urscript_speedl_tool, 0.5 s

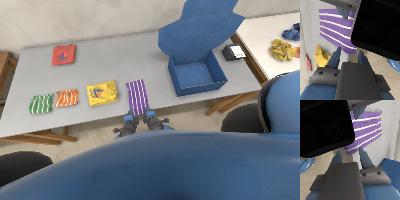R -19 772 247, -24 74 62, -10 -66 75, 55. L -115 770 229, -3 74 67, 19 67 -72, 55. Base. Camera 1594, 0 92 40, 100 0 0

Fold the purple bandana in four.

speedl(in_tool([-0.002, -0.003, 0.060, -0.24, 0.02, -0.02]), a=5) # right
rq_move(107) # right
speedl(in_tool([-0.005, 0.012, 0.050, 0.25, 0.00, 0.02]), a=5) # left
rq_move(107) # left
set_base([0.000, 0.000, 0.000])
